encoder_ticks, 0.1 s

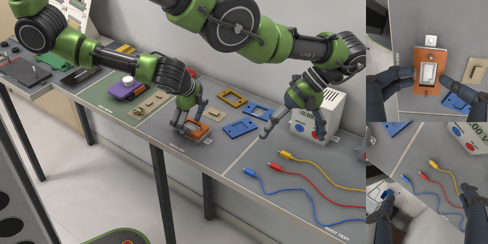R joints 4 45 23 11 -115 17, 580 -238 133, -14 1 -99, 93 -34 -14, 126, tips 0 -75 146, 12 74 147, -12 74 147. L joints -40 -1 79 -40 -64 -102, 420 20 35, 0 -1 -100, 91 41 0, 43, tips 0 30 129, 12 -30 131, -12 -30 131. Torso joints 825. Base. Camera 52 -788 807, 30 70 -65, 89 -44 -7
2095,2560,2314,2175,739,2243,126,0,-75,146,12,74,147,-12,74,147,1595,2033,2946,1594,1324,885,43,0,30,129,12,-30,131,-12,-30,131,825,0,0,2048

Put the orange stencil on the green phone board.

2095,2561,2314,2175,739,2243,126,0,-75,146,12,74,147,-12,74,147,1594,2033,2945,1593,1326,888,28,0,31,129,12,-31,131,-12,-31,131,825,0,0,2048
